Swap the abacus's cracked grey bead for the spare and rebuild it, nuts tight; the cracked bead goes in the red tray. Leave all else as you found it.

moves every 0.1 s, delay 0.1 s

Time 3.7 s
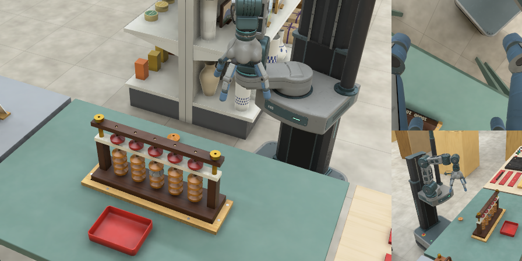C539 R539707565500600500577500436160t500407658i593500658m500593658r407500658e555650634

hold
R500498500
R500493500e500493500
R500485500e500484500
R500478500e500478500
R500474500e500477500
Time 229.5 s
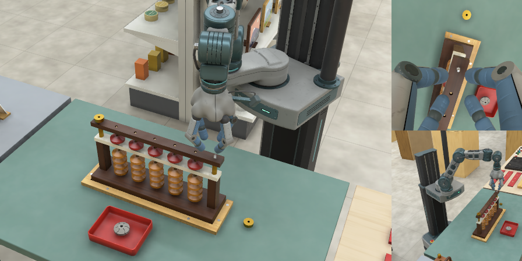C539 R516696481500600500423500436040t500471657i529500657m500530657r471500657e524628553

R549513477500456500500
R541525481500455500500
R527540487500455499500
R514552493500458499500
R504557498499464499500
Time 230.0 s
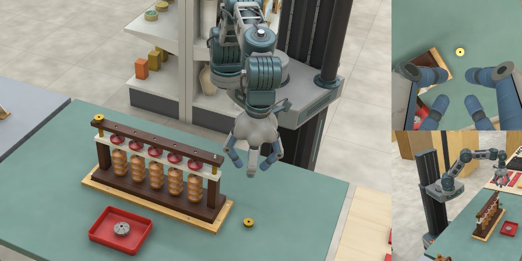C539 R539706470499600501494501400040t500471657i529500657m500530657r471500657e533634541

R502558499499472500500
R500557500499486500500e499520491
R499552500500496500500
R498541501
R499528500
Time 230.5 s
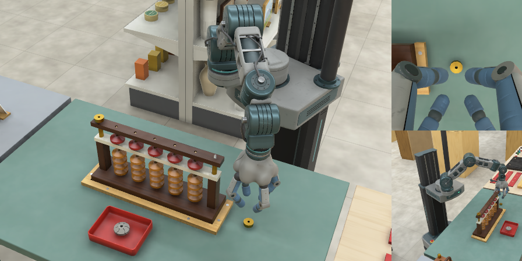C539 R540736469500600501534501406040t500471657i529500657m500530657r471500657e533643535

R499513501
R499503501
hold
hold
R500513500
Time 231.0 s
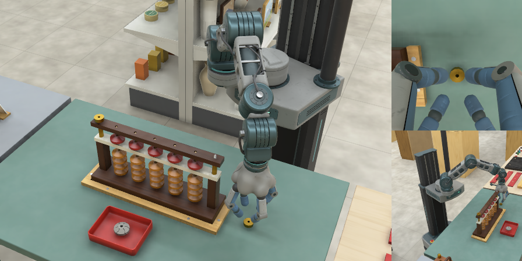C539 R540744470500600500534500406040t500471657i529500657m500530657r471500657e533646533

R500526500499500500500
R500528500
R500521501
R500511501
R500504500
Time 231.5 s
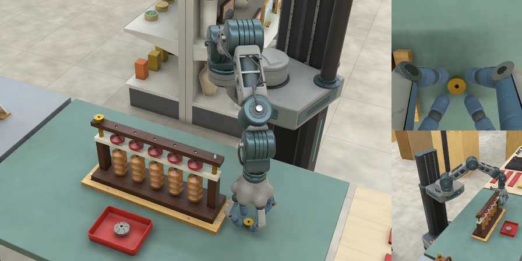C539 R540754470500600500534500406040t500471657i529500657m500530657r471500657e533650531

R500500500
hold
Rt500504500i496500500m500496500r505500500
hold
Rt500504500
Rt500504500i496500500m500496500r505500500
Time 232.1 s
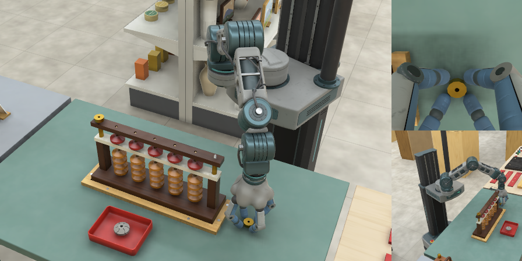C539 R540755470500600500534500406034t500474657i526500657m500527657r475500657e533651530

Rt500504500i496500500m500496500r505500500
Rt500504500i496500500m500496500r505500500
Rt500505500i496500500m500496500r505500500
Rt500504500i496500500m500496500r505500500
Rt500501500i499500500m500501500r501500499
Rt500502498i495500498m500496498r506500497
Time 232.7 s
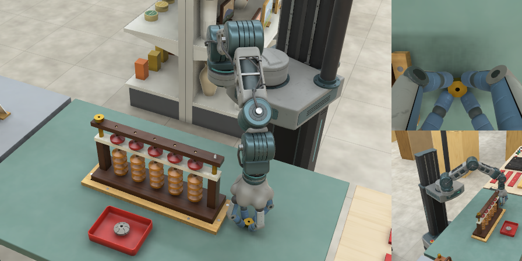C539 R540755470500600499534500406023t500480658i522500658m500522658r480500658e533651530

Rt500505497i491500496m500491496r510500495
Rt500507496i488500494m500487494r513500494
R500498500i488500494m500489495
R500487500
R500473500
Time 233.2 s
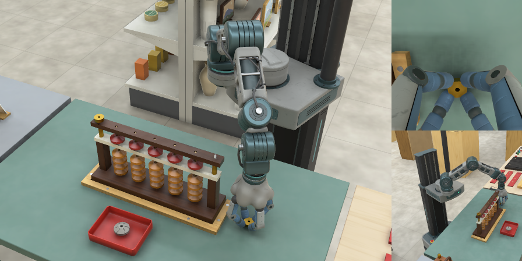C539 R540754470500600500534500406021t500480656i521500657m500521657r481500657e533650530

R500459500t500505498i491500496m500491496r510500495
R500450500t500504499i492500497m500493497r509500496
R500446500t500505498i491500496m500491496r510500495
R500447500501498500500i489500495m500490496r512500495e498486514
R500452500501485500500t500506497m500490495r512500494e499489509
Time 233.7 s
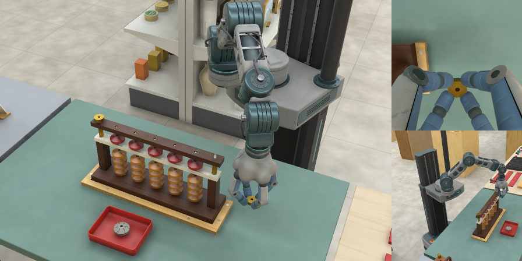C539 R540730470500600499534499406022t500480657i521500657m500521657r481500657e533641537

R500457500501471500500e500489508
R500462500500460500500e500490506
R500464500500454500500i488500494e499494505
R499464500500451500500
R499465500500451500500
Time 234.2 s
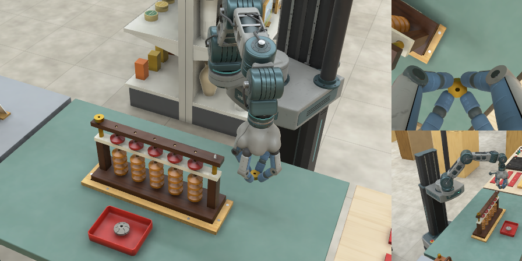C539 R540708470500600499583499445021t500480656i521500657m500521657r481500657e532635541

R494470503501451500500
R487475507500451501500
R477485511500451500500
R471493513500451500500
R467499514500451500500
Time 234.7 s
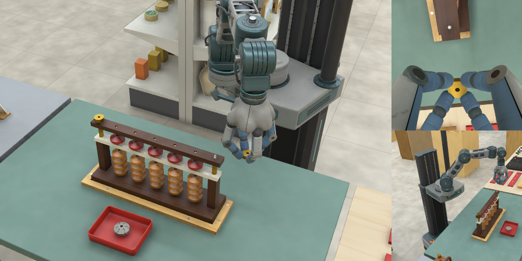C539 R533696473500600500595500531021t500480656i521500657m500521657r481500657e530633545

R468500515500451500500
R470503515500453500500
R473506513500458500500
R482510508500469500500
R490511504500480501500
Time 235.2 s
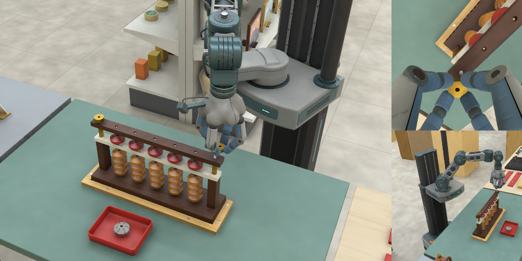C539 R518698480501600500542500591021t500480656i521500657m500521657r481500657e522633552

R497508501500490501500
hold
hold
hold
R501501500
R500503500
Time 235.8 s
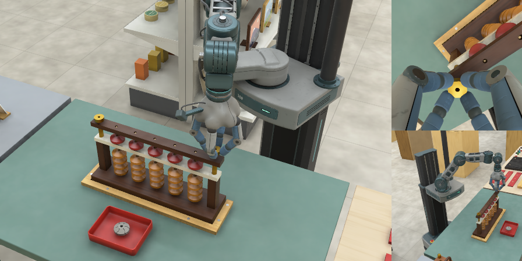C539 R516700481500600500530500595021t500480656i521500657m500521657r481500657e521634553

R500503500
R500502500
R500502500
R500503500
R500504500
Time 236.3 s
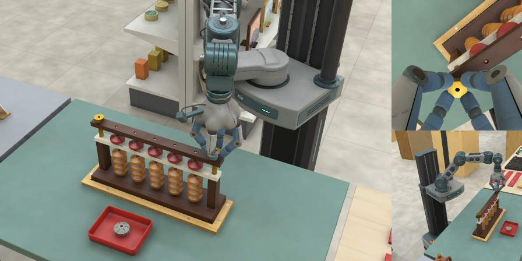C539 R516702481500600500530500595021t500480656i521500657m500521657r481500657e521634553

R500504500
hold
hold
R500500500500523500500
R500500500500546500500
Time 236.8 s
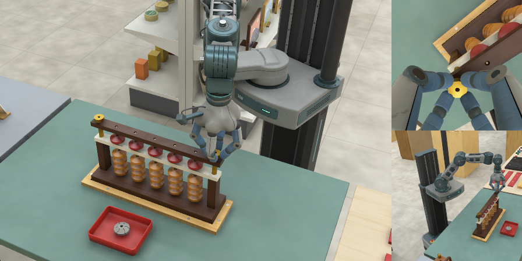C539 R516703481500600500530500595021t500480656i521500657m500521656r481500657e521634553

R500500500500556500500
R500500500500557500500
R500500500500557500500
R500500500500557500500
R500500500500557500500e500501501
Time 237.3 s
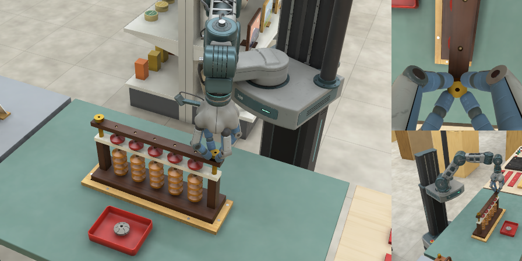C539 R516703481500600500595500531021t500480656i521500657m500521656r481500657e521633553

R500500500500558500500
R500500500500558500500
R500501500500557500500
R500500500500557500500
R500500500500557500500
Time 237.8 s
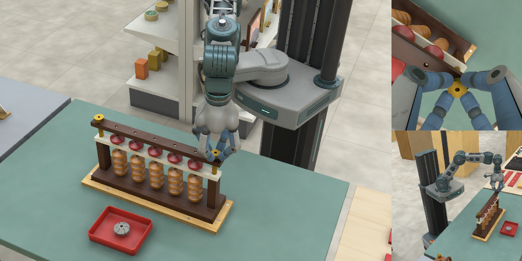C539 R516703481500600500574500433021t500480656i521500657m500520656r481500657e522632553

R500500500500557500500
R501500500500557500500e500501500
R501500500500557500500
R500500500500557500500
R500501500500557500500
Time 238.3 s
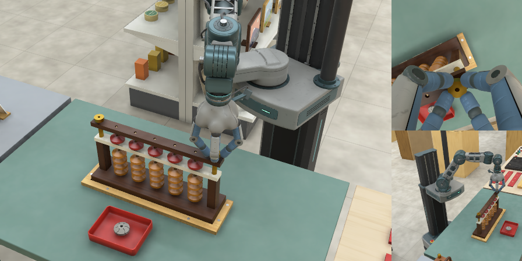C539 R516703481499600500480500402021t500480656i521500657m500521656r481500657e522632553

R501500500499557500500
R501500500499558500500
R500500499500558500500
R500500499500557500500e500501499
R500500499500557500500
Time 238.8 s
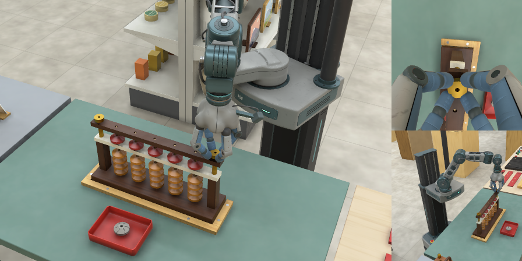C539 R516703481499600500405500469021t500480656i521500657m500521656r481500657e523630552

R500500500499557500500
R500501499500557500500
R500500499500557500500
R500500499500558500500
R500500500499558500500e499500501
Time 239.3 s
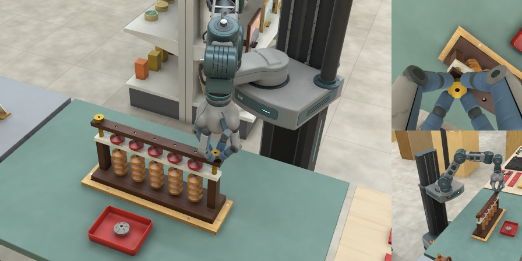C539 R516703481500600501425499566021t500480656i521500657m500521656r481500657e523630552

R500500500499553500500
R500500500500534500500
hold
Rt500504499i490500496m500492497r511500495
Rt500503499i492500496m500494497r509500496
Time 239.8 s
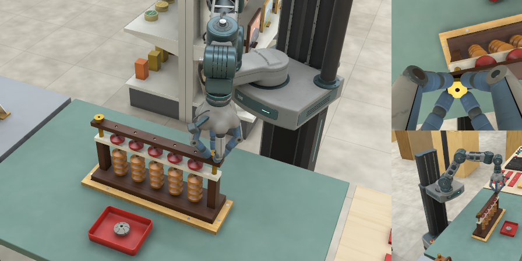C539 R516703481500600501488500599021t500480656i521500657m500521656r481500657e523629552

Rt500502499i494500497m500495498r507500497
R500501500500498500500t500501499i498500499m500498499r502500499
R499501500500497500500t500499500i501500500m500501500r499500500
R499500500500496500500t500497500i503500500m500503500r497500500
R500500500500491500500t500495500i505500500m500505500r495500500
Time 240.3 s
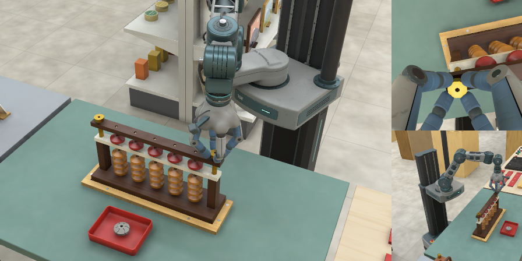C539 R516703481500600500485500599024t500479657i522500657m500522657r479500657e523629552

R500500500500472500500
R500500500500452500500m500502500r495500500
R500500500500442500500t500498500m500502500
R500500500500439500500i501500500r497500500
R499500501500439500500t500498501m500502501
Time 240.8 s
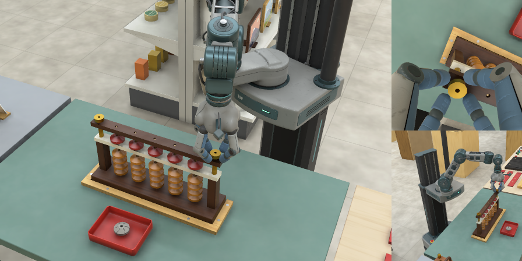C539 R516703481500600500424500565033t500474657i527500657m500526657r473500657e523630552

R500500500500439500500e498504502
R500500500500439500500
R500500500500439500500
R500500500500439500500i501500501
R500499500500439500500
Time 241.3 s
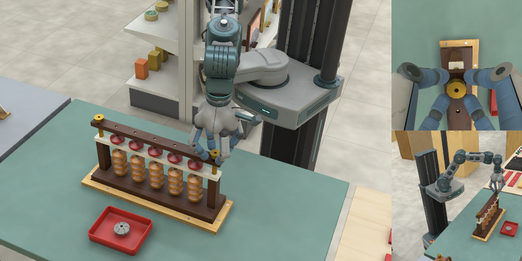C539 R516703481499600500408499460037t500472658i527500657m500528658r472500657e522631552

R500499500500439500500
R500500500500440500500e498504500
R500500500501440500500
R500500501501439500500
R500500500500439500500
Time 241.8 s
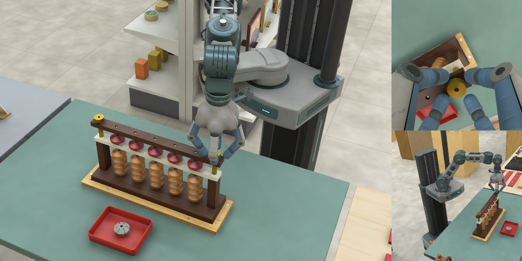C539 R516703481500600500495500400037t500472658i528500658m500528658r472500657e522632553

R500500500500439500500
R500500500500439500500
R500500500500439500500e499504500
R500500500500440500500
R500499500500440500500
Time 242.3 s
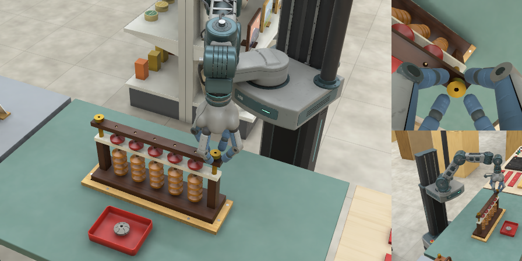C539 R516703481500600500588500452037t500472658i528500658m500528658r472500657e521632553

R500500500500439500500
R500501500500439500500
R500500500500439500500
R500499500500439500500e499505501
R500500500499439500500
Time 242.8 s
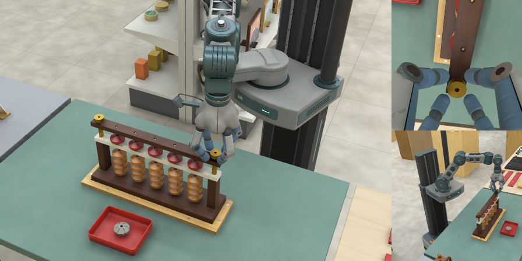C539 R516703481500600500582499558037t500472658i528500658m500528658r472500657e521633553

R500500501499443500500
R500500500500464500500
R500500499500487500500
R500500500500498500500
hold
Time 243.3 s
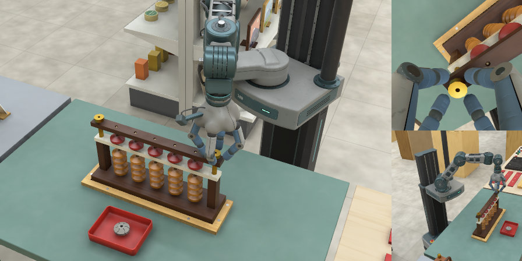C539 R516703481500600500530500596037t500472658i528500658m500528658r472500657e521634553

hold
R500500500500501500500t500505500i494500500m500495500r505500500
hold
R500500500500502500500t500505500i494500500m500495500r505500500
R500500500500504500500t500505500i494500500m500494500r505500500
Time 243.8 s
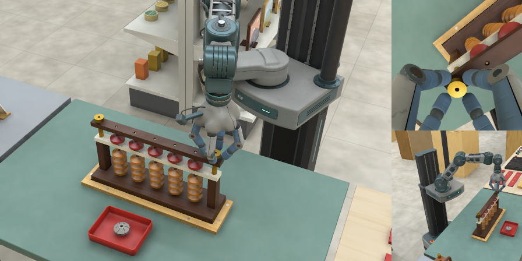C539 R516703481500600500530500595029t500476658i524500658m500524658r476500657e521634553

R500500500500504500500t500505500i498500499m500495500r505500500
R500500500500508500500t500501500i499500499m500499500r505500500
R500500500500527500500t500504498i493500497m500494497r505500498
R500501500500548500500t500508496i486500494m500488494r510500495
R500500500500559500500t500510495i483500493m500485493r513500493
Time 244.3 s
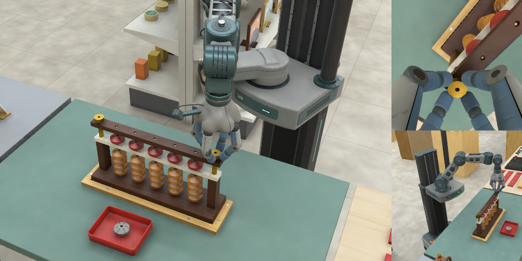C539 R516703481500600500557500582023t500479658i522500658m500521658r480500658e521634553

R500500500500561500500t500510495i483500492m500485492r514500492e500500500
R500499500500561500500t500511495i482500492m500483492r515500492
R500499500500561500500i481500490m500483491r516500491
R500499500500561500500t500511495i482500491
R500499500500561500500
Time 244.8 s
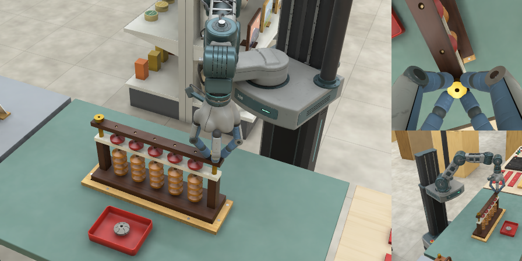C539 R516703481500600500599500485021t500480657i520500657m500520657r481500657e521633553

R501499500500561500500
R501499500500561500500e500502500
R501499500500561500500
R500499500500561500500
R500499500500561500500
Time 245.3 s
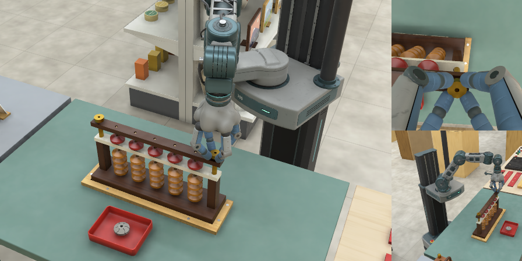C539 R516704481500600500530500405021t500480657i520500657m500520657r481500657e522632553

R501499500499561500500
R501499500499561500500
R500499499500561500500
R500499499500561500500
R500499499500561500500e500501500
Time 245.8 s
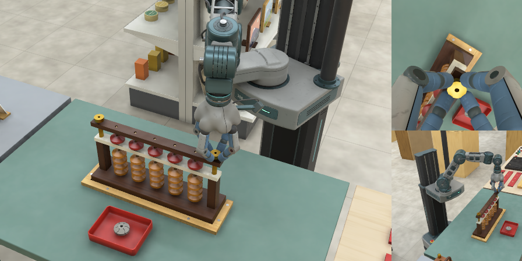C539 R516704481500600500428500431021t500480657i520500657m500520657r480500657e522631553

R500499500500561500500
R500499500500561500500
R500499499500561500500
R500499500500561500500
R500499500500561500500
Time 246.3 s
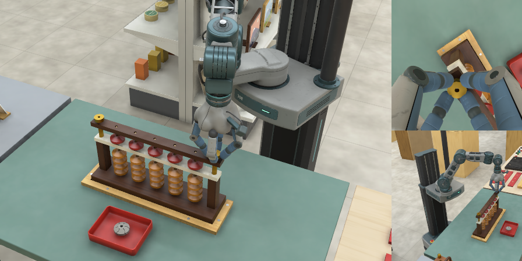C539 R516704481500600501406500534020t500481657i520500657m500520657r480500657e523630552

R500499500500561500500e499500500
R500499500500561501500
R500499500500557501500
R500499500500536500500
hold
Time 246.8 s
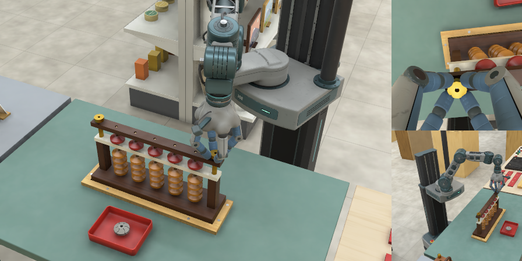C539 R516704481500600501483499599020t500481657i520500657m500520657r481500657e523629552

R500499500500502500500
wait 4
R500498500
hold
hold
R500498500500498500500t500505497i491500496m500491496r508500496
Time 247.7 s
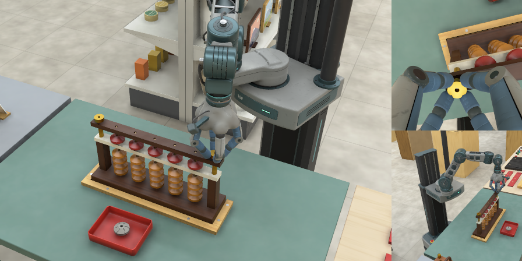C539 R516704481500600501488499599021t500481657i520500657m500520657r480500657e523629552

R500498500500496500500t500499500i501500500m500499500r501500500
R500498500500496500500t500498500i502500500m500502500r498500500
R500498500500492500500t500496500i504500500m500504500r496500500
R500499500500472500500t500494500i506500500m500506500r493500500
R500500500500451500500t500494500i506500500m500507500r493500500
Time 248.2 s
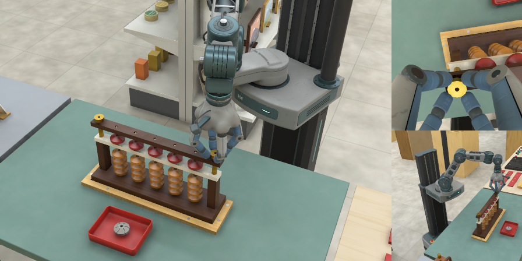C539 R516703481500600500476500597027t500477657i523500658m500523657r477500657e523629552

R500501500500441500500i504500500m500504500r496500500
R500500501500440500500e497506501
R500500501500440500500
R499500501500439499500
R500500500500439500500
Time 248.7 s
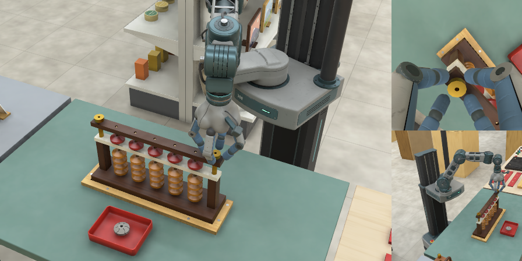C539 R516703481500600500403500526037t500472657i528500658m500528657r472500657e523631553

R500500500500439500500
R500500500500439500500
R499500500501439500500
R500500500500439500500
R501500500500439500500
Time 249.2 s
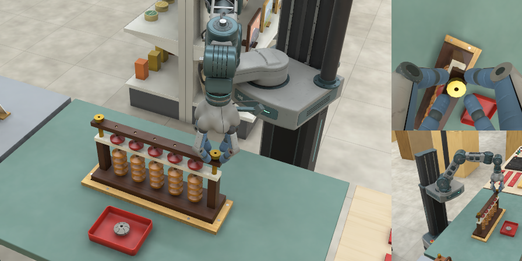C539 R516703481500600500435500424037t500472657i528500658m500528657r472500657e522631553

R500500501500439500500
R500500500500439500500e498505500
R500500500500440500500
R500500500500440500500
R500500499500439500500
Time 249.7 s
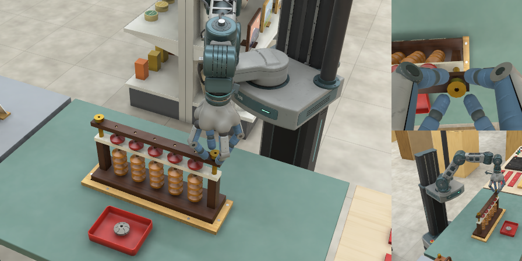C539 R516703481500600500539500408037t500472657i528500658m500528657r472500657e521632553

R500500500500439501500
R499499501500439501500
R500499500500439500500
R500500499500439500500e499503500
R500501500500440500500
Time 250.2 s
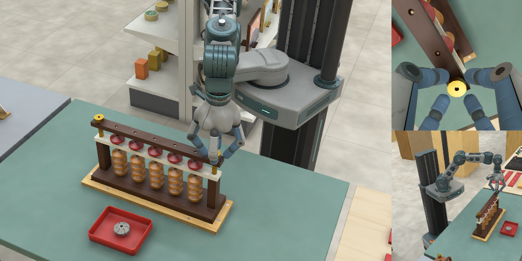C539 R516703481500600500600500495037t500472657i528500658m500528657r472500657e521632553

R500500501500440500500
R500500500500439500500
R500500500500439500500e499506501
R501500500500443500500
R500500500500464500500
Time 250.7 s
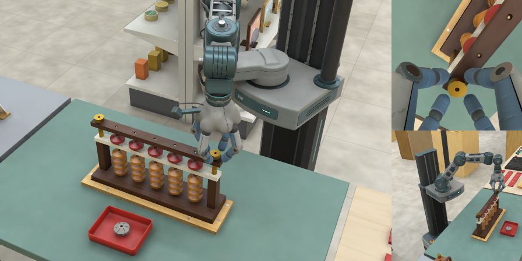C539 R516703481500600500550500587037t500472657i528500658m500528657r472500657e521634553

R500500500500486500500
hold
hold
Rt500504500i494500500m500495500r504500500
R500500499500502500500
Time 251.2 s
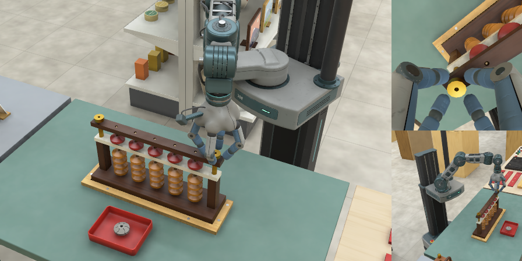C539 R516703481500600500529500596037t500472657i528500658m500528657r472500657e521635553

R500499500500503500500t500504500m500495500r504500500
R500499500500503500500t500504500i494500500m500495500r504500500
R500500500500504500500t500504500i494500499m500495500r504500500
R500500500500508500500t500504500i499500499m500495500r504500500
R500500500500528500500t500501500i497500499m500498499r501500500
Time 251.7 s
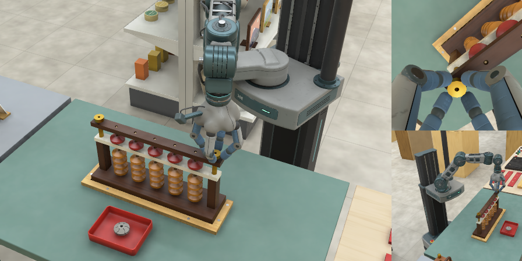C539 R516703481500600500535500594025t500478657i522500658m500522658r478500657e521635553

R500501500500548500500t500504497i490500495m500491495r508500496
R500501500500558500500t500508495i483500492m500485492r513500493
R501500500500561500500t500511494i480500490m500481490r517500491
R500499500500561500500t500510496i482500491m500483491
R500499500500561500500t500509496e500499501
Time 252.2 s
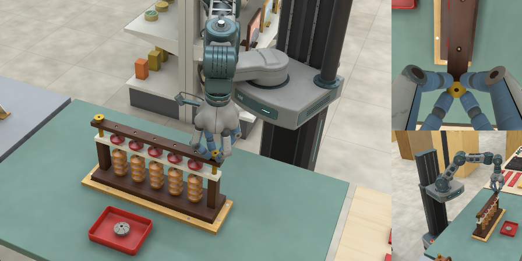C539 R516703481500600500596499529021t500480656i519500657m500520657r480500656e521633553

R500499499500561500500
R500499499500561500500
R500499499500561500500
R500499500500561500500e500499501
R500499500500561500500
